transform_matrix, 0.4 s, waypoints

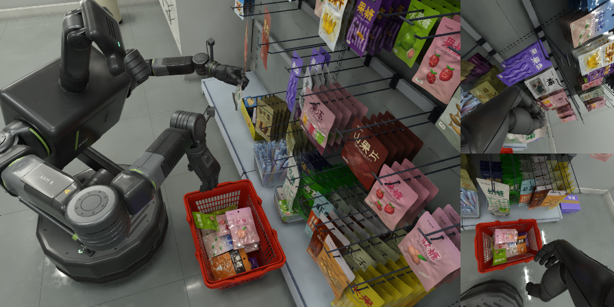R 473 85 642, -48 5 -88, 88 2 -48, 45, tips 15 17 125, 21 76 125, 4 77 125, -13 77 121, -28 79 109. L 417 494 720, 72 -69 12, -70 -69 19, 0, tips 14 -38 126, 22 -49 125, 3 -50 126, -13 -47 122, -28 -49 110. Camera 832 -413 1370, -31 62 -72, 89 46 1
right matrix: 0.007 0.879 -0.477 0.473 0.998 0.022 0.055 0.085 0.059 -0.477 -0.877 0.642; gripper: 0.045; thumb: 0.015 0.017 0.125; index: 0.021 0.076 0.125; middle: 0.004 0.077 0.125; ring: -0.013 0.077 0.121; little: -0.028 0.079 0.109
left matrix: 0.052 -0.696 0.716 0.417 0.219 -0.691 -0.688 0.494 0.974 0.193 0.116 0.720; gripper: 0.000; thumb: 0.014 -0.038 0.126; index: 0.022 -0.049 0.125; middle: 0.003 -0.050 0.126; ring: -0.013 -0.047 0.122; little: -0.028 -0.049 0.110

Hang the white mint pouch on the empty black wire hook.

right matrix: 0.007 0.879 -0.477 0.473 0.998 0.021 0.054 0.085 0.058 -0.476 -0.877 0.642
left matrix: 0.102 -0.556 0.825 0.396 0.208 -0.799 -0.565 0.566 0.973 0.229 0.034 0.776; thumb: 0.016 -0.052 0.122; index: 0.020 -0.042 0.122; middle: 0.004 -0.045 0.123; little: -0.028 -0.050 0.110
